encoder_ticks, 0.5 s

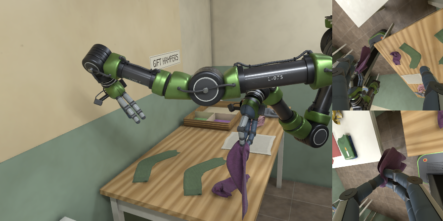R joints -48 15 127 30 -80 160, 359 223 1118, 7 45 -89, -14 -88 -46, 0, tips 0 -15 142, 12 0 144, -12 -1 146. L joints 17 75 37 38 -108 150, 717 334 1216, -42 -22 -88, 76 -61 -21, 126, tips 0 75 145, 12 -74 146, -12 -74 146. Torso joints 653. Base. Camera 163 1040 1500, 49 -82 -29, -87 -49 -8
1499,2215,3491,2393,1143,3870,0,0,-15,142,12,0,144,-12,-1,146,2240,2904,2470,2483,820,3751,126,0,75,145,12,-74,146,-12,-74,146,653,0,0,2048

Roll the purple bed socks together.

1567,2205,3525,2450,1101,3848,0,0,3,134,12,-14,137,-12,-18,136,2240,2904,2470,2483,821,3751,102,0,59,146,12,-58,147,-12,-57,147,653,0,0,2048
